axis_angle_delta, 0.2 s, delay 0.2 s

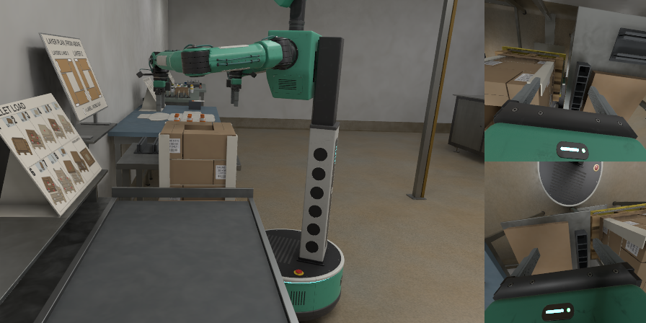R 335 49 1050, 0 1 -100, -46 89 1, 110. L 588 341 1037, 1 0 -100, 36 -93 0, 99. Base. Camera -326 1905 1267, 30 -92 -26, -95 -32 4

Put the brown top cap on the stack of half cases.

right position: -0.1 -0.1 0.0; rotation: -0.64 -0.77 -0.04 0.1
left position: -0.1 -0.1 0.1; rotation: -0.37 -0.93 0.04 0.1
base: 2.5 -7.7 -2.0
